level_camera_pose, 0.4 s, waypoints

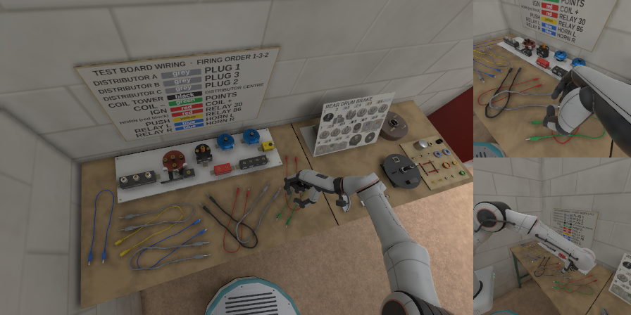R 329 852 239, -35 88 -32, -58 6 81, 8, tips 25 45 155, 25 88 157, 9 61 105, -14 57 94, -31 56 85. Base. Camera 989, 10 89 44, 99 -11 0
R582713310465588468442506581008t500500500i500500500m500500500r500500500l500500500 B500500500

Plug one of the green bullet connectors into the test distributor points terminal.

R585724313459585466437500577009
